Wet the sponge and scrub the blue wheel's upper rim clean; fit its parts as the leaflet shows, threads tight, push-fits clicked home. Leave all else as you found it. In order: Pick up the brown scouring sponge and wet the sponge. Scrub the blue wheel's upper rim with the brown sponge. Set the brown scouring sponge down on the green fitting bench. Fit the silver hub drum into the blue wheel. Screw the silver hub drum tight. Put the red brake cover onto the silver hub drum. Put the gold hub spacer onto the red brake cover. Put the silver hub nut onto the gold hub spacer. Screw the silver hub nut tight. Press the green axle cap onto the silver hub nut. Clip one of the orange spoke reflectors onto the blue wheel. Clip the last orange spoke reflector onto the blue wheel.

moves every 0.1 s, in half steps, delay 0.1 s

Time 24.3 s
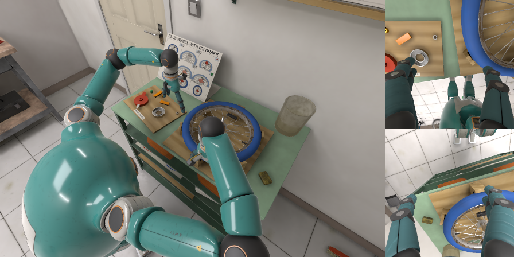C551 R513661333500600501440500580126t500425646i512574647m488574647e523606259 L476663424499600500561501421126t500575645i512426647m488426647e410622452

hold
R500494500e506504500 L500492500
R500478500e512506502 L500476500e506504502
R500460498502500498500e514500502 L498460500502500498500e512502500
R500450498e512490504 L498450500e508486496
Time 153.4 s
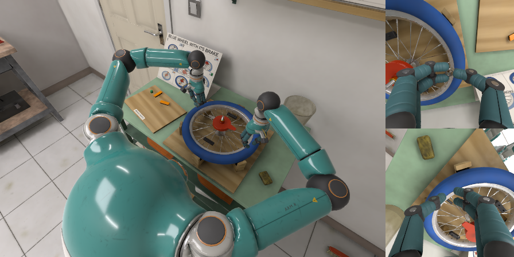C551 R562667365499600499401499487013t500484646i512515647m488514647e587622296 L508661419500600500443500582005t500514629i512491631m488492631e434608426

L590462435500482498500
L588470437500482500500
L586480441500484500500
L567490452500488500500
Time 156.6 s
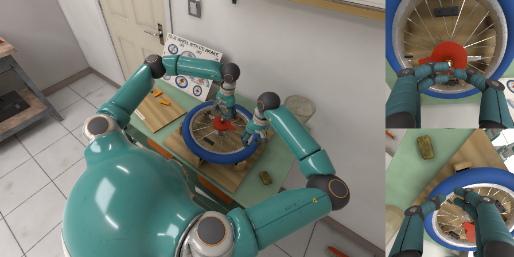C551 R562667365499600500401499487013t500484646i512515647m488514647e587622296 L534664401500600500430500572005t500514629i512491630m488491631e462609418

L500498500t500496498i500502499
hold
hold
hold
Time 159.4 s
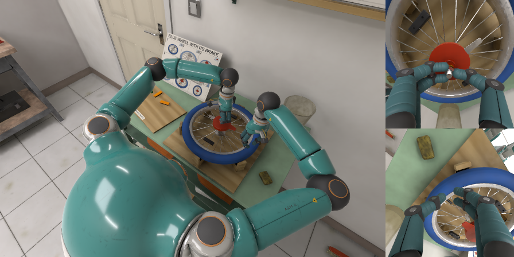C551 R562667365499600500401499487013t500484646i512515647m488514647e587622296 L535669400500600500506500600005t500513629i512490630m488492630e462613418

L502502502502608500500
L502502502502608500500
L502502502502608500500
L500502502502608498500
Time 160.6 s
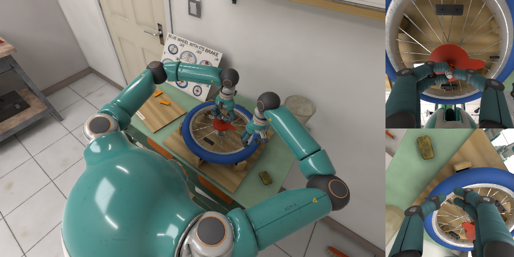C551 R562667365499600500401499487013t500484646i512515647m488514647e587622296 L534669400500600501560501420005t500514629i512490630m488492630e462617419

L500500502500608498500
L500500502500608498500
L500500502502608500500
L500500502502608500500e500496500
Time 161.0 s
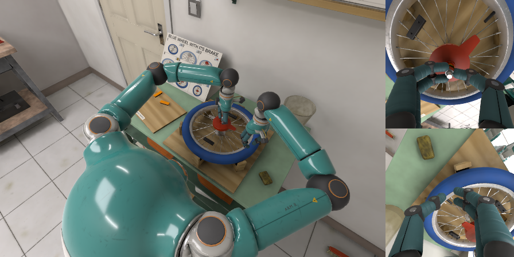C551 R562667365499600500401499487013t500484646i512515647m488514647e587622296 L534669400500600500483500401005t500514629i512490630m488492630e462619419

L500498502500610500500
L500498502500608500500i500507496m500502499
L500498504500606498500
L500498504500606498500
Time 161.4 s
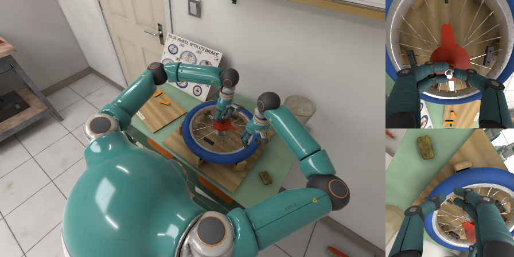C551 R562667365499600500401499487013t500484646i512515647m488514647e587622296 L534669400500600500416500445005t500514629i512491630m488492630e462619419

L500498504502596500500
L500498504502580500500t500496498i500505497m500502499
L500498504500548500500t500499500i500502499m500501500
L500498504500512500500t500501500i500499500m500499500
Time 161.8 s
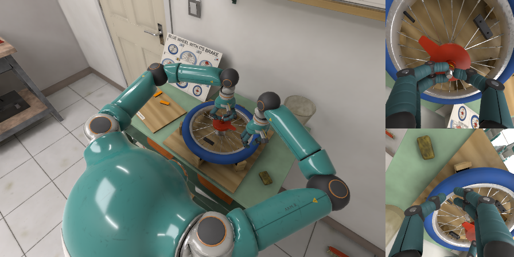C551 R562667365499600500401499487013t500484646i512515647m488514647e587622296 L534669400500600500400500500006t500514630i512490631m488492631e462620419

L500498502500470500500t500502500i500498500m500498500
L502500502498436500500t500503500i500497500m500496500
L502500502498414500500t500504500i500495500m500495500
L500500500498402500500t500504500
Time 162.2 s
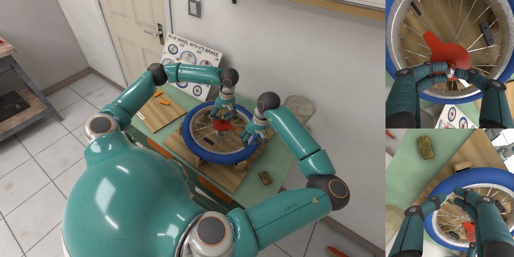C551 R562667365499600500401499487013t500484646i512515647m488514647e587622296 L534669401500600500408500460013t500517630i512487631m488488631e462619419

L500498498498398500500
L500500500500400502500i500498500m500498500
L502500500500400502500t500499500m500498500
L502500500498398500500t500498500m500498500e498490500
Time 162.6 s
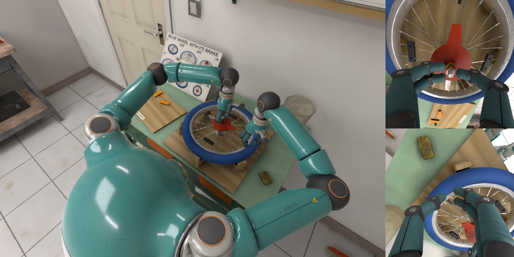C551 R562667365499600500401499487013t500484646i512515647m488514647e587622296 L535669401500600500462500407018t500520630i512484631m488485631e463619419

L500500500498398500500
L498500500500398500500
L500500500500398500500
L500500500498398500500
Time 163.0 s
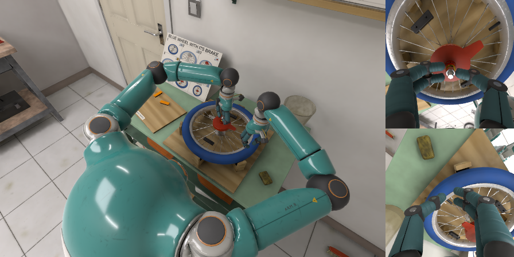C551 R562667365499600500401499487013t500484646i512515647m488514647e587622296 L534669401500600500538500408017t500518630i512484631m488484631e462617419

L500500500498398500500
L500500500498398500500
L500500500498400502500
L500500500500398502500
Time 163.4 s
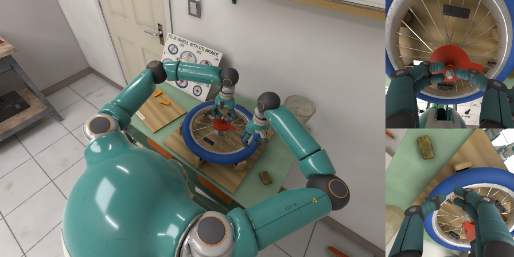C551 R562667365499600500401499487013t500484646i512515647m488514647e587622296 L534669401500600500592500461017t500518630i512484631m488484631e462616419

L500500500500398500500
L500500500498398500500
L500500500498398500500
L500500500500400500500
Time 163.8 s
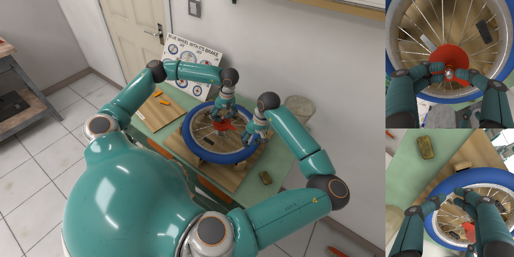C551 R562667365499600500401499487013t500484646i512515647m488514647e587622296 L535669401500600500593500537017t500518630i512484631m488484631e462615419

L500500500500400502500
L500500500498398502500e498488498
L500500500498398500500
L500500500498398500500
